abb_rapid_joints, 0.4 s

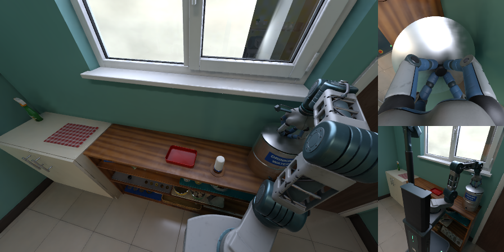R joints 39 -12 -3 99 -1 69 45, 526 -271 315, 22 -11 -97, 31 -93 17, 24, tips 0 -23 155, 21 0 155, 0 20 155, -21 0 155. Torso joints 589. Base. Camera 23 172 768, 73 8 -67, 11 -99 0
MoveAbsJ [38.5,-11.8,-2.9,99.4,-0.6,69.3,44.6], vmax, fine, tool0;
g_MoveTo 23.9;
Set_thumb [0.0,-22.7,155.0];
Set_index [20.9,0.0,155.0];
Set_middle [0.0,20.2,154.9];
Set_ring [-21.3,0.0,154.7];
Set_torso [589.3];
Set_base [0.0,0.0,0.0];

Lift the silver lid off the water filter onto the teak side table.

MoveAbsJ [38.4,-11.5,-2.9,96.4,-0.8,72.1,44.7], vmax, fine, tool0;
g_MoveTo 8.5;
Set_thumb [0.0,-14.3,150.7];
Set_index [4.2,0.0,146.4];
Set_middle [0.0,5.5,147.3];
Set_ring [-6.4,0.0,147.0];
Set_base [0.2,0.0,0.0];
